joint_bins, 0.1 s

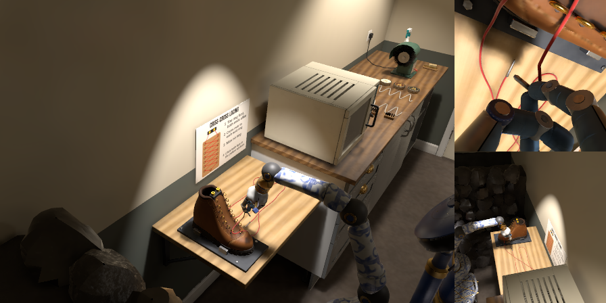R joints 19 21 19 69 -9 72 9, 613 -60 921, 32 -4 -95, 93 -17 32, 12, tips 0 28 101, 4 4 146, -7 3 146. Torso joints 257. Base. Camera 121 1125 2038, 38 -75 -54, -87 -48 5

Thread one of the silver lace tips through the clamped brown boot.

130 126 126 131 137 124 142 0 128 128 128 128 128 128 128 128 128 128 128 128 128
